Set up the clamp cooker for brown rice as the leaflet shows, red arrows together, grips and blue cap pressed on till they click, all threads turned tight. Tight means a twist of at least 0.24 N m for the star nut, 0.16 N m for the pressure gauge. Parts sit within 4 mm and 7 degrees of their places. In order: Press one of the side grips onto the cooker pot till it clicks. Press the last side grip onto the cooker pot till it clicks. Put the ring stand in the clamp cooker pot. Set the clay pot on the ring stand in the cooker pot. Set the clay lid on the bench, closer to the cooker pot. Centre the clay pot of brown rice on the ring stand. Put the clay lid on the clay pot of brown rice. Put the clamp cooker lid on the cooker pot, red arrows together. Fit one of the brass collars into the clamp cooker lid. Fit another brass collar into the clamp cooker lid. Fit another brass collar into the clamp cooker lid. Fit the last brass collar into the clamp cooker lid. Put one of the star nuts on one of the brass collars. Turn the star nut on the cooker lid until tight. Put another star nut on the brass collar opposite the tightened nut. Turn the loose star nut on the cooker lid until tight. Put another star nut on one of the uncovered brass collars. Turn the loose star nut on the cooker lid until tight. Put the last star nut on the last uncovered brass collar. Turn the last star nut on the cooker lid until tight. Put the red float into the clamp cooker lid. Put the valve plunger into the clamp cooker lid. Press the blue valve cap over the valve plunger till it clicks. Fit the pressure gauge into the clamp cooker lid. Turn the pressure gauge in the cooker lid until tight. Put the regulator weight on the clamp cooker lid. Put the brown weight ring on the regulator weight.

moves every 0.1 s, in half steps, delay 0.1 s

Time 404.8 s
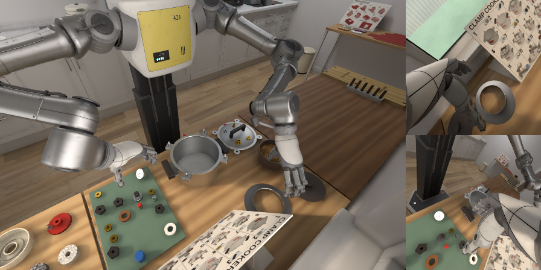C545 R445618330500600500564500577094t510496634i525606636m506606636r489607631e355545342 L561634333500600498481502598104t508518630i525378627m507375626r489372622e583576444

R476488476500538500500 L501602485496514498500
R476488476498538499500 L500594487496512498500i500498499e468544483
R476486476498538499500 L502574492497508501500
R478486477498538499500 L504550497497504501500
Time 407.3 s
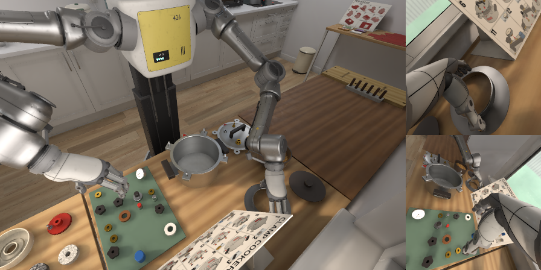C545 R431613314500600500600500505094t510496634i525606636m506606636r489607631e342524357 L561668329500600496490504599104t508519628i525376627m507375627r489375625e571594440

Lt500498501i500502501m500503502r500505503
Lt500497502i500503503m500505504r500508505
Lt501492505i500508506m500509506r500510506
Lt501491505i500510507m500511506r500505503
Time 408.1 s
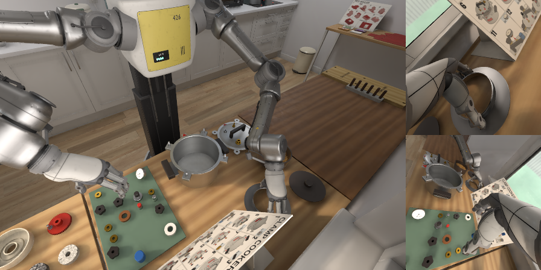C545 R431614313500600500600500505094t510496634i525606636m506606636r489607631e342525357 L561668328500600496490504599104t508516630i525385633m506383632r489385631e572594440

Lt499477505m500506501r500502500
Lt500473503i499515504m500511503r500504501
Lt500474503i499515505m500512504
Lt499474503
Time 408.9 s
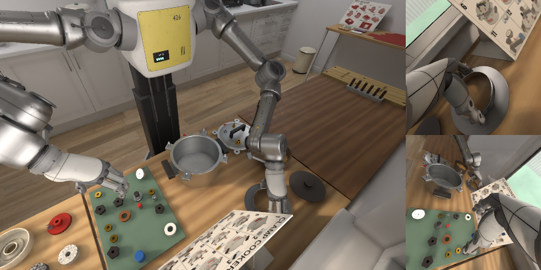C545 R431614313500600500600500505094t510496634i525606636m506606636r489607631e342525357 L560664329500600497490503599104t509511632i526383633m507382633r488384630e573592441

L481414515500506500500t498478502i498520505r501506502e533452506
L472410519500508500500t498478502r501507502e533448506
L468412522500508500500t498478502e528452506
L462416525502508501500t498478502r501508502e524458506
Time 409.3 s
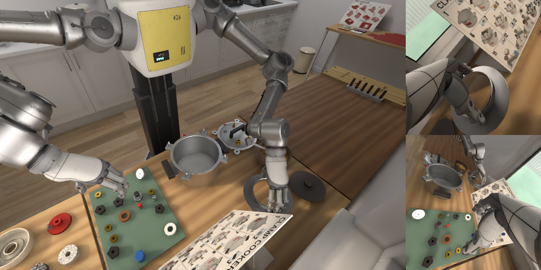C545 R431613314500600500600500505094t510496634i525606636m506606636r489607631e342524357 L555647332501600496494504600104t509511632i526382633m507381633r488384630e580583443

L455420528502508501500t498478502e522458505
L445428534502508501500t498478502e518466505
L437436537500508500500t498478502e513472505
L432450543500508500500t498478502e508482502
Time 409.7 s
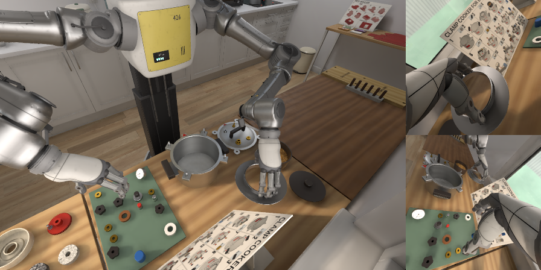C545 R431613313500600500600500505094t510496634i525606636m506606636r489607631e342525357 L546634337500600496499504600104t509511632i526382633m507382633r488384630e584578445

L425464546502508501500t498478502e503492499
L422474549502508501500t498478502e499500497
L420482548502508501500t498478502e494508494
L417488549502508501500t497478502r502508502e491510491
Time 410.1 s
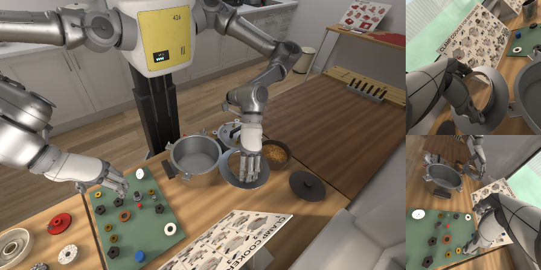C545 R431613313500600500600500505094t510496634i525606636m506606636r489607631e342525357 L529627347501600496505504600104t509511632i526382633m507382633r488384630e585577446

L417494549502508501500t497478502e488514489
L416496551502508501500t497478502e485516485
L418496552502508501500t497478502r501509502e483518484
L419496550500508500500t497478502i497520505e480522482
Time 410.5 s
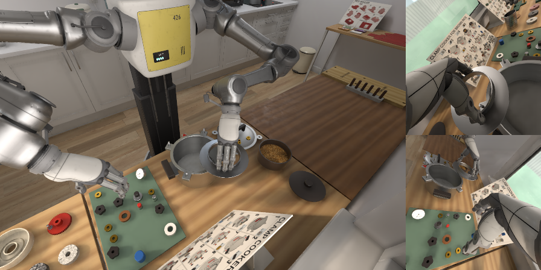C545 R431614313500600500600500505094t510496634i525606636m506606636r489607631e342525357 L512626357500600496510504599104t509512632i526383633m507382633r489384631e582580444

L420496548500508500500t497478502e475520478
L420496548502508501500t497478502e473518474
L423498547502508501500t497478502e473520474
L442506537500506500500t497478502e476520481
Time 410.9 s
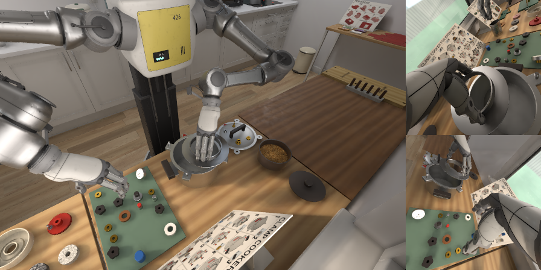C545 R431614313500600500600500505094t510496634i525606636m506606636r489607631e342525357 L496626367500600496515504599104t509512632i525383633m507382633r489385631e576585439

L465514524500504500500t497478502
L484510512t497478502
Lt497478502
Lt497479502r502510502
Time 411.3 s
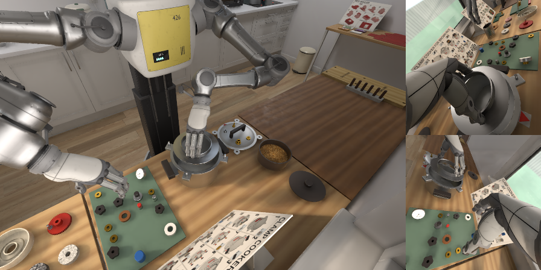C545 R431613313500600500600500505094t510496634i525606636m506606636r489607631e342525357 L491628370500600496517504598104t509512632i525383633m507382633r489385631e574588438

Lt496479502
Lt496479501
Lt496478501m500513501
L501508503t496478501
L501530503t496479501
L501550503t496479501m500513502
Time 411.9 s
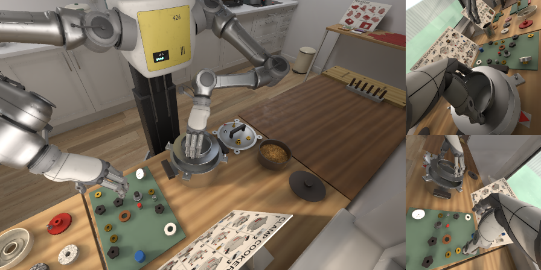C545 R431613313500600500600500505094t510496634i525606636m506606636r489607631e342525357 L491631369500600497517504598104t509511632i525382633m507382633r489385631e574589439

L501564503t496479501
L500572504t496479501
L500574504t496479501e488538523
L500574504t496479501e487534520
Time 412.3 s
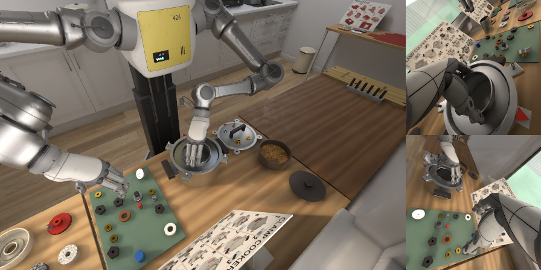C545 R431613313500600500600500505094t510496634i525606636m506606636r489607631e342525357 L491646369500600497517503598104t509511632i525382633m507381633r489385631e571598444

L501574503t496479501e485536519
L501570503t495479501e485536519
L500558504t495479501
L501546503t495479501
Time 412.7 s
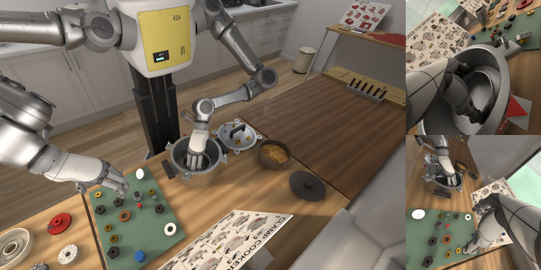C545 R431613313500600500600500505094t510496634i525606636m506606636r489607631e342525357 L491660369500600497517503598104t509511632i525382633m507381633r489385631e568605448

L501538503t495479501
L501526503t495479501r502511502
Lt495479501
Lt495479501
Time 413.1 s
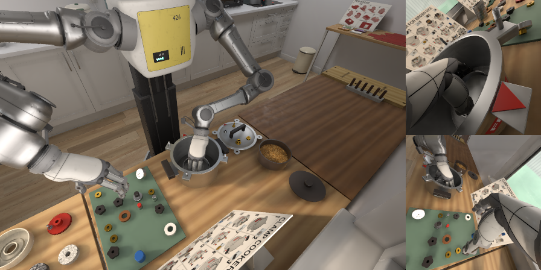C545 R431613314500600500600500505094t510496634i525606636m506606636r489607631e342525357 L491666369500600497517503598104t509511632i525383633m507381633r489385631e566608450

Lt495479501
Lt495479501
L501500503t497490501i499510503m500506501r501505501
Lt500499500i500501500m500500501r500500501
L501498503t500501500i500499500m500499500r500499500
Lt500501499m500500499r500500499
Lt500500499i499500500m500500499r500500499
Lt500500499i500498498m500499498r500499499
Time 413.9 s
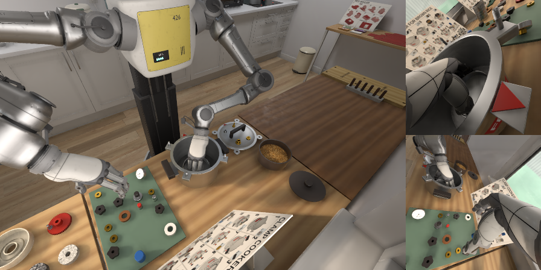C545 R431614313500600500600500505094t510496634i525606636m506606636r489607631e342525357 L491666369500600497517503598104t508514631i526380632m507380632r489383630e566608450

Lt500504497i500496496m500495496r500495497
Lt499508496i500492494r500492495
Li499495494m500497498r500494496
Lt500503499i499499498
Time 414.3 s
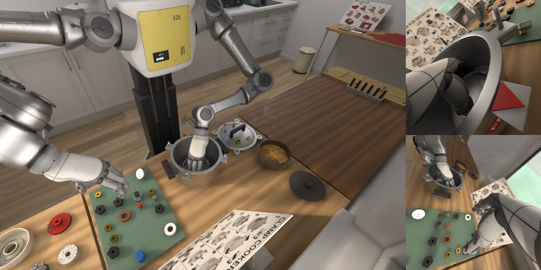C545 R431613313500600500600500505094t510496634i525606636m506606636r489607631e342525357 L491666370500600496517504598104t508520627i525374627m507375628r488376625e566608450

L499486502i500502501m500501500
L499466502i500502502
L501438503503500499500e516464474
L501412503e523446465
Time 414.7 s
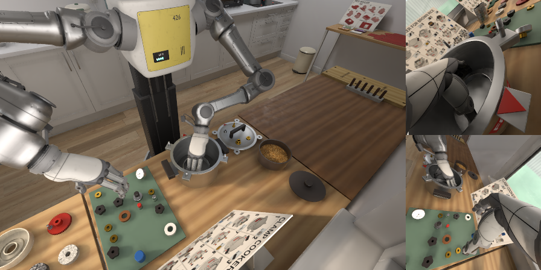C545 R431613313500600500600500505094t510496634i525606636m506606636r489607631e342525357 L491662370500600497517503598104t508521627i525376628m507376628r488376625e567607449

L500394500503500499500
L499390502504500500500
L499402502
L499424502e511450470
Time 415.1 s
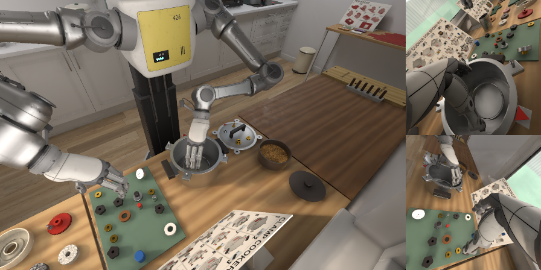C545 R431613313500600500600500505094t510496634i525606636m506606636r489607631e342525357 L491639369500600499517501599104t508521627i525376628m507376628r488376625e572594441

L501452503503500499500
L501478503
hold
hold
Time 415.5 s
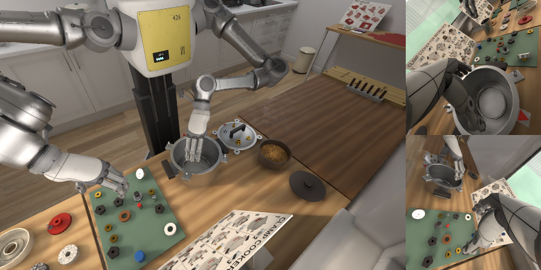C545 R431613313500600500600500505094t510496634i525606636m506606636r489607631e342525357 L491633369500600500517500599104t508521627i525376628m507376628r488376625e573589438

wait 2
Lt500499501i500502502m500501501
Lt500496503i500505504m500503503r500502501
Lt501492505i500509506m500507505r500506503
Lt501490505i500510505m500509505r500509505
Lt501491504m500508504r500508505
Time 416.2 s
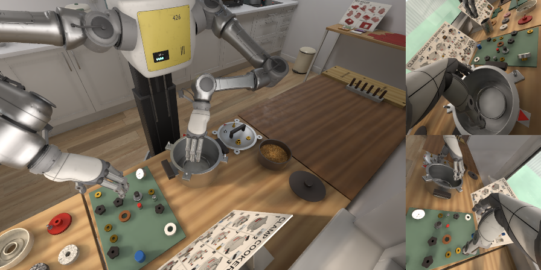C545 R431613313500600500600500505094t510496634i525606636m506606636r489607631e342525357 L491633369500600500517500599104t508514631i525384634m507382633r488381628e573589438

Lt500496501r500506504
Lr500503502
Lt500501500
R502496505 L503496504500502500500
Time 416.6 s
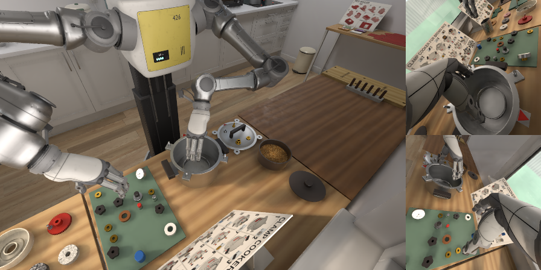C545 R431613313500600500600500505094t510496634i525606636m506606636r489607631e342525357 L491633369500600500517500599104t509510633i525388635m507387635r489387631e573589438

R514490512 L515486506500506500500
R532486521499500502500 L533474506500512500500t501495501i500501500m500502500r500502500
R559494538500502504500 L561472510503522499500t501493501i500505501m500505500r500505500
R582506550500504504500 L586476512505532498500i500505500
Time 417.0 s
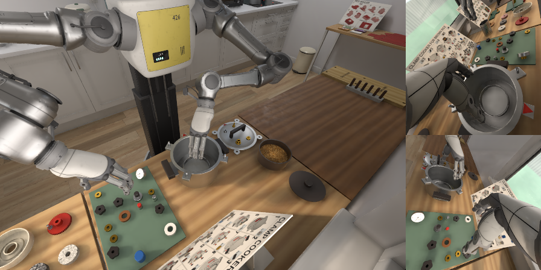C545 R437612317498600500600502504094t510496634i525606636m506606636r489607631e343527355 L498629370501600501526499597101t509506634i525390635m507389635r489389631e580582442

R596514558500504504500 L601478515507538499500t500499500i500503500m499500500r500504500
R600514560498502504500 L603478514507540499500t500494501i500503500m500502500
R599514562498502504500 L604482512506540497500t500500499i500501500r500501500
R599514562498504504500 L606488513506538497500t500497500i500502500m500501500r500501500
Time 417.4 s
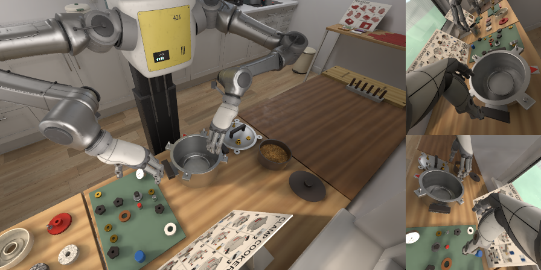C545 R457615329494600500600506502094t510496634i525606636m506606636r489607631e351543345 L519626373504600505552493585092t510501634i525395636m507392635r489392631e592564454

R599516562500504504500e581592446 L605496515506538497500t500503499i500499500m500502500
R599514562500504504500 L607504516506538497500m500501500
R599514562500502504500 L608512514505540496500
R599514562500502504500 L605516515505540496500t500501500
